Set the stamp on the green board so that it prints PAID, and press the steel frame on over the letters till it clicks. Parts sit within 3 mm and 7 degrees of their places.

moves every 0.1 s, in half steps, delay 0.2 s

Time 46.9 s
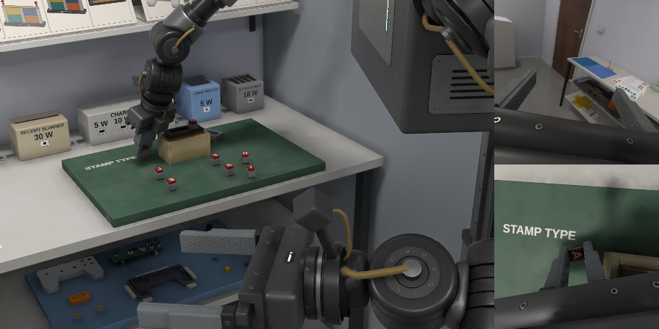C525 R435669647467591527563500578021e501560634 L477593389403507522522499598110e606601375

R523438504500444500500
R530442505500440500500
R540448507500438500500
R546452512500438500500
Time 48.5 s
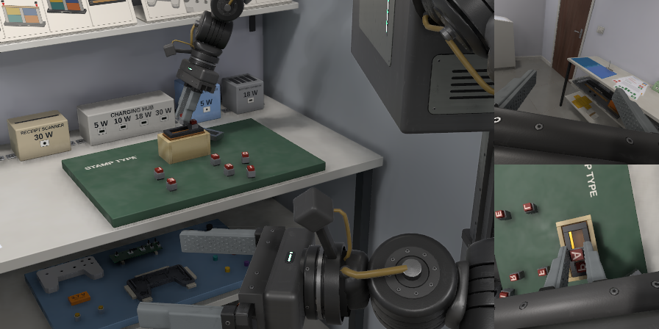C525 R459655652463591479450500587021e529547650 L477592389403507522522499598110e606601375

hold
hold
R497498499
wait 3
R503502501
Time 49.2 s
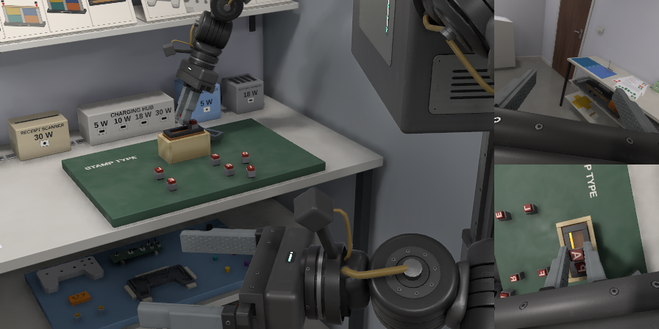C525 R459654652463591479450500587021e529547650 L477592389403507522522499598110e606601375

R506504504
R509506505
R506508504
R503510501
R500510500
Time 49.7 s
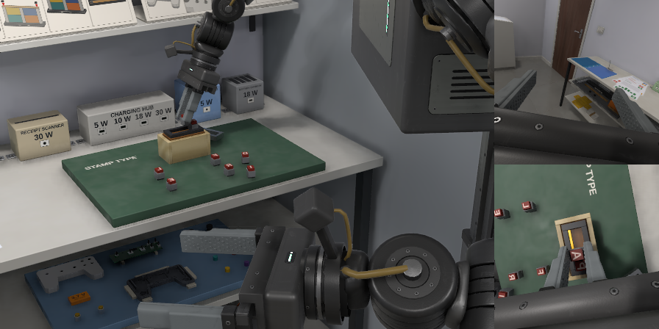C525 R460655652463591479450500587021e529548650 L477592389403507522522499598110e606601375

R500510500
R501510502
R501508502
R501506502
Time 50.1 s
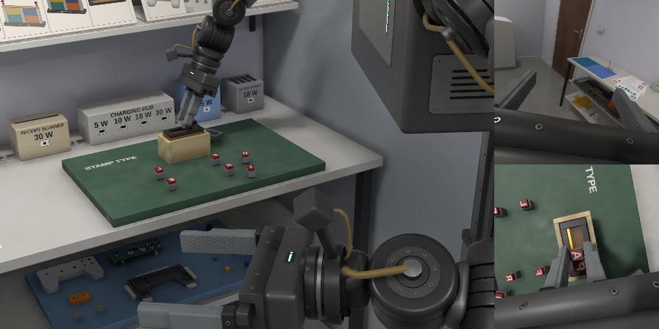C525 R460657652463591479450500587021e528549649 L477593389403507522522499598110e606601375

R501506502
R501506502
R500506500
R500504500
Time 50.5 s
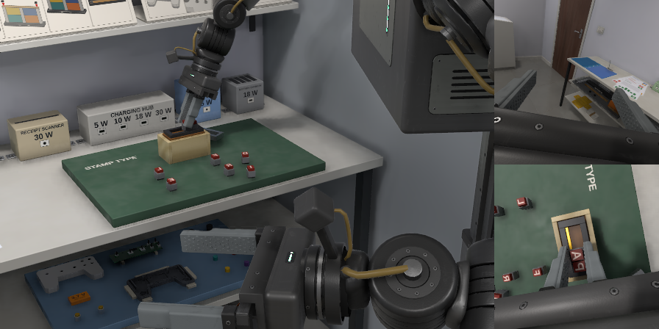C525 R460659653463591479450500587021e527550649 L477592389403507522522499598110e606601375

hold
hold
R500500500499500498513
hold
R500498500
